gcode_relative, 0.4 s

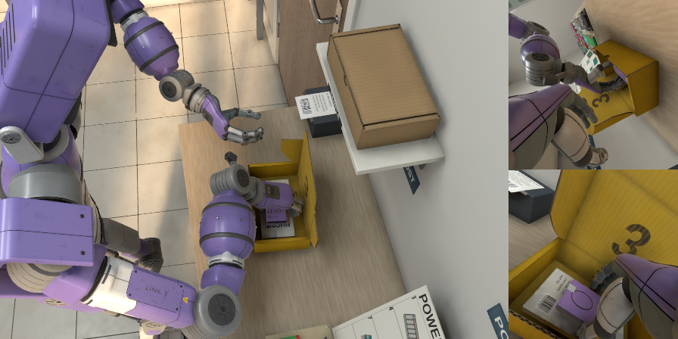R 458 1 40, 2 5 -100, 99 -10 2, 60, tips 15 9 125, 21 83 125, 4 85 125, -13 84 122. L 438 167 162, 98 -11 -17, 11 99 0, 42, tips 15 -18 124, 21 -75 125, 4 -75 125, -13 -76 122. Base. Camera 323 -522 1214, 7 47 -88, 98 -18 -2

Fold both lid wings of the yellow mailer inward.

T1 G91 G1 X-1.0 Y-0.2 Z11.6 A0.0 B0.0 C0.0 S58.4
T2 G91 G1 X0.0 Y0.0 Z0.0 A0.0 B0.0 C0.0 S41.7
